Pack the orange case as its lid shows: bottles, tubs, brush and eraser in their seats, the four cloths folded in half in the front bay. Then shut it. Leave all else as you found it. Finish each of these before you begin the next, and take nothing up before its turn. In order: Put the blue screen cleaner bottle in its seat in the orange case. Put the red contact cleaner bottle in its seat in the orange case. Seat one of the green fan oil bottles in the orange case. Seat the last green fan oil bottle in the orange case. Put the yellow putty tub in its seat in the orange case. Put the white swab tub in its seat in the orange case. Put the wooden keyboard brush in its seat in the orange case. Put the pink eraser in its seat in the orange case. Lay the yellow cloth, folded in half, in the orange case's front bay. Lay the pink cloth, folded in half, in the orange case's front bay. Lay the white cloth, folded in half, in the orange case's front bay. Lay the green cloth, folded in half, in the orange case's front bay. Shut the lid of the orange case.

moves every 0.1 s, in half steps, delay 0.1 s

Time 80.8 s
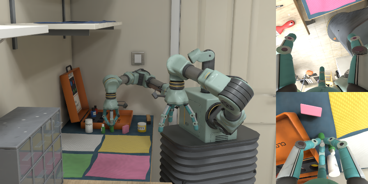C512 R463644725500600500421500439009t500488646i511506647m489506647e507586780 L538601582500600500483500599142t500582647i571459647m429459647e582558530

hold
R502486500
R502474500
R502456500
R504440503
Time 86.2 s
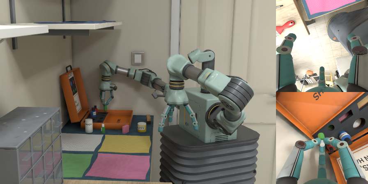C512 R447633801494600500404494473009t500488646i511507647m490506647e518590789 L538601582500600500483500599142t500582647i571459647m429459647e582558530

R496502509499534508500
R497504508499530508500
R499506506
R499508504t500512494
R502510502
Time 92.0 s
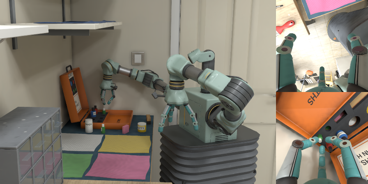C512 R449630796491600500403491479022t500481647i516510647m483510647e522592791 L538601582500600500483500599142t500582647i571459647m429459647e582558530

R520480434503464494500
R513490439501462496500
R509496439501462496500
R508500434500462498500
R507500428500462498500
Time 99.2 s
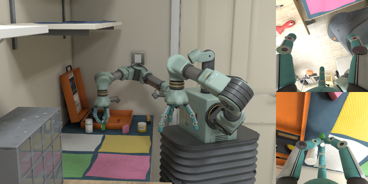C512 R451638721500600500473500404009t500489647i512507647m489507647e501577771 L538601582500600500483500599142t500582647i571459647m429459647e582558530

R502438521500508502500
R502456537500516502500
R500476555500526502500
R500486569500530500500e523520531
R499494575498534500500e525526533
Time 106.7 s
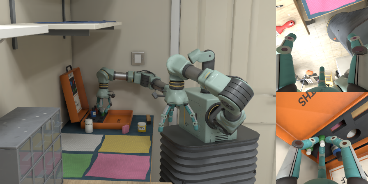C512 R444643791496600498406495467022t500481647i517510647m483510647e517591788 L538601582500600500483500599142t500582647i571459647m429459647e582558530

R504484499t500495500i504502500m495503500
R504470499t500486500i512507500m488507500
R504448499t500479500i518510500m482510500
R507432497
R514426488500494500500
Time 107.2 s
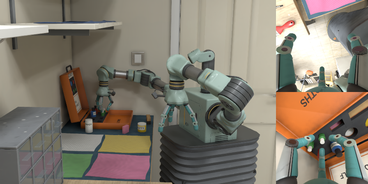C512 R445637791495600498406495467057t500462647i531518647m469518647e517588788 L538601582500600500483500599142t500582647i571459647m429459647e582558530

R524428480500486500500
R534436468502476498500
R542444461503468496500
R549448454503464496500
R554448449503462496500
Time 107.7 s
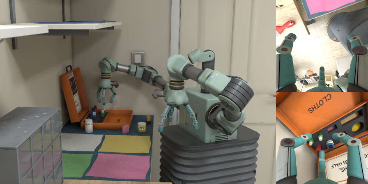C512 R451625784497600498412496452065t500459647i535520647m465520647e521584789 L538601582500600500483500599142t500582647i571459647m429459647e582558530

R557446445503462496500
R559446443503462496500
R559454443503462496500
R558464445501464496500
R558476447501462496500e521486506
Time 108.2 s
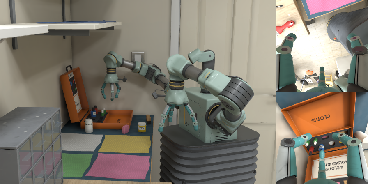C512 R461616774498600500427499432065t500459647i535520647m465520647e525582790 L538601582500600500483500599142t500582647i571459647m429459647e582558530

R556482449500462498500e527490509
R558488447500460498500e525494509
R561488444500460500500e525494509
R565490443500460500500e525490507
R565488443500460500500e521494506
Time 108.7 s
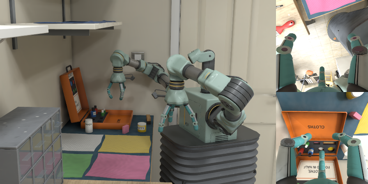C512 R473613762499600500451500413065t500459647i535520647m465520647e532580792 L538601582500600500483500599142t500582647i571459647m429459647e582558530

R565490443500460500500
R565490443498460498500
R565490443498460498500
R563490442500460500500
R563490442500460500500
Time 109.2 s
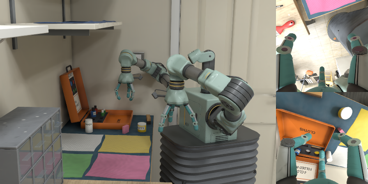C512 R484612751500600500474500403065t500459647i535520647m465520647e534580793 L538601582500600500483500599142t500582647i571459647m429459647e582558530

R565490441500460500500
R565490441498460498500
R563490442498460500500
R560490446498462500500
R556492449500466500500
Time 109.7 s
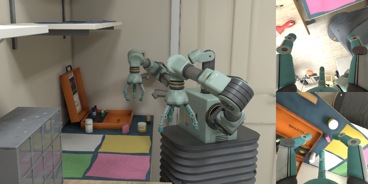C512 R498610738499600500505500400065t500459647i535520647m465520647e534578792 L538601582500600500483500599142t500582647i571459647m429459647e582558530

R546492459500472498500
R534494469500478500500
R522496482
R512498492498494500500
hold
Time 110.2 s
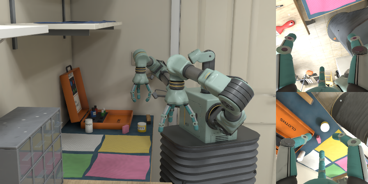C512 R504609732499600500519500402065t500459647i535520647m465520647e534574791 L538601582500600500483500599142t500582647i571459647m429459647e582558530

hold
hold
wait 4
R502502500 L502502500
R502514500e494518499 L502514500e498514500
R502530500e494534499 L502532500e498532500
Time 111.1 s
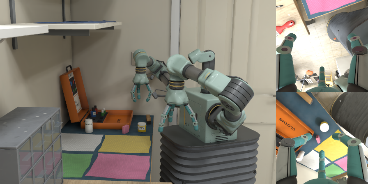C512 R504609732500600500520500402065t500459647i535520647m465520647e533575791 L538602582500600500483500599142t500582647i571459647m429459647e582559530

R502548500e494552499 L502550498e498550498
R502560500e496560501 L502560498e498560498
R502560500e498560500 L502560498e498560498
R502558500e498556500 L504556501e498558500
R502552500e498552500 L504552501e498556500
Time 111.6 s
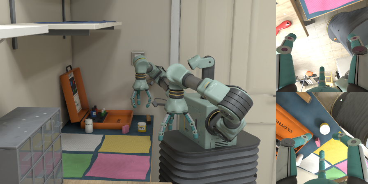C512 R504619732500600500520500402065t500459647i535520647m465520647e533585792 L538611582500600500483500599142t500582647i571459647m429459647e582567529

R502550500e498552500 L504550501e498554500
R502548500e498550498 L502550498e498552500
R504542501e500542498 L502542498e500548502
R504526499e503528496 L502528500e501536504
L502512500
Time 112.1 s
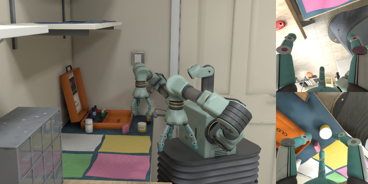C512 R504631732500600500520500402065t500459647i535520647m465520647e533597792 L538623582500600500483500599142t500582647i571459647m429459647e582580529

hold
R502498500
hold
hold
R502504498
R505508497
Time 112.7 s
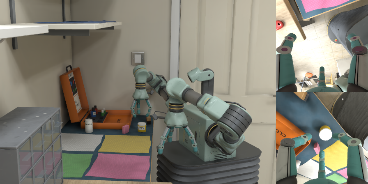C512 R504632732500600500520500402065t500459647i535520647m465520647e533598791 L538624582500600500483500599142t500582647i571459647m429459647e582581530

R509516495
R512524492
R512532490
R512536488500500498500
R512538490
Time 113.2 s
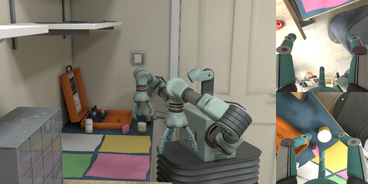C512 R506636731500600500520500402065t500459647i535520647m465520647e531601792 L538624582500600500483500599142t500582647i571459647m429459647e582581530

R509538494
R507538495
R505536497
R502528498
R502520500
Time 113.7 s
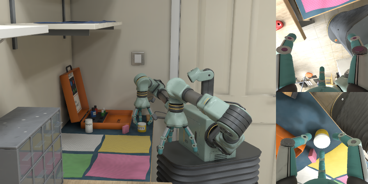C512 R507644730501600500520500402065t500459647i535520647m465520647e530605792 L538624582500600500483500599142t500582647i571459647m429459647e582581530

R502510500
hold
hold
hold
R502498500t500504500i496498500m505498500
Rt500505500i495497500m505497500
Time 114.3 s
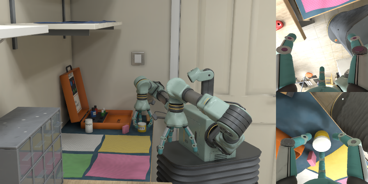C512 R507647730501600500520500402065t500459647i535520647m465520647e529608793 L538624582500600500483500599142t500582647i571459647m429459647e582581530

Rt500505500m505497500
Rt500505500i495497500m505497500
Rt500505500i495497500m505497500
Rt500505500i495497500m505497500
Rt500505500i495497500m506497500
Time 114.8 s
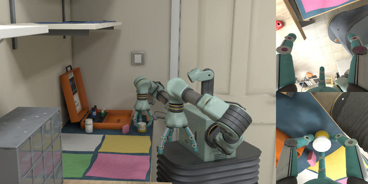C512 R507647730501600500520500402048t500468647i528516647m473516647e529608793 L538624582500600500483500599142t500582647i571459647m429459647e582581530

Rt500502500i495497500m501499500
Rt500503499i495497498m505497498
Rt500507497i490494495m511494495
Rt500512496i485492493m516491493
Rt500512496
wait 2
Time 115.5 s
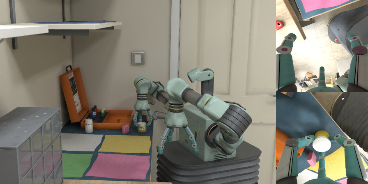C512 R507647730501600500520500402043t500470646i525514646m475514647e529608793 L538624582500600500483500599142t500582647i571459647m429459647e582581530

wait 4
R502488500
R502478500
R502458500
R500444500
R496430501
R489428502
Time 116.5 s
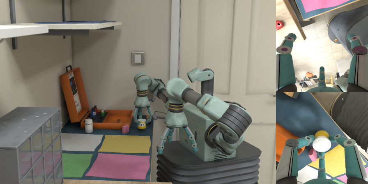C512 R507640730501600500520500402043t500470646i525514646m475514647e530604792 L538624582500600500483500599142t500582647i571459647m429459647e582581530

R472438509
R453456514e500464488
R435476521
R429488524
R426494525
